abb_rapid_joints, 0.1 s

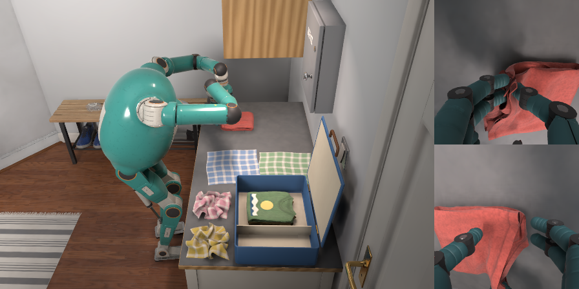R joints 103 29 -76 114 69 -89 -64, 397 61 59, 24 7 -97, -96 18 -23, 60, tips 0 -39 146, 12 38 147, -12 38 147. L joints 70 63 -41 125 -105 97 60, 434 177 67, 13 -8 -99, 97 -19 14, 0, tips 0 13 145, 12 -5 146, -12 -5 146. Torso joints 421. Base. Camera 200 -1671 1187, 7 80 -59, 99 -12 -4
T_ROB_R: MoveAbsJ [103.2,29.2,-75.7,113.6,69.2,-89.2,-63.6], vmax, fine, tool0;
T_ROB_R: g_MoveTo 59.8;
T_ROB_R: Set_thumb [0.0,-39.1,145.6];
T_ROB_R: Set_index [11.5,37.7,146.9];
T_ROB_R: Set_middle [-11.5,38.0,146.6];
T_ROB_L: MoveAbsJ [70.0,62.5,-41.3,125.1,-104.8,96.7,59.9], vmax, fine, tool0;
T_ROB_L: g_MoveTo 0.5;
T_ROB_L: Set_thumb [0.0,12.9,145.3];
T_ROB_L: Set_index [11.5,-4.7,146.5];
T_ROB_L: Set_middle [-11.5,-4.7,146.0];
Set_torso [420.5];
Set_base [0.0,0.0,0.0];

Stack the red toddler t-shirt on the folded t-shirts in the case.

T_ROB_R: MoveAbsJ [103.1,28.7,-76.5,114.7,67.7,-89.6,-62.0], vmax, fine, tool0;
T_ROB_R: g_MoveTo 60.1;
T_ROB_R: Set_thumb [0.0,-39.8,145.6];
T_ROB_R: Set_index [11.5,38.0,146.9];
T_ROB_R: Set_middle [-11.5,38.6,146.7];
T_ROB_L: g_MoveTo 0.0;
T_ROB_L: Set_thumb [0.0,-7.4,134.8];
T_ROB_L: Set_index [11.5,11.4,138.5];
T_ROB_L: Set_middle [-11.5,10.1,138.7];
Set_base [-0.1,0.0,0.0];
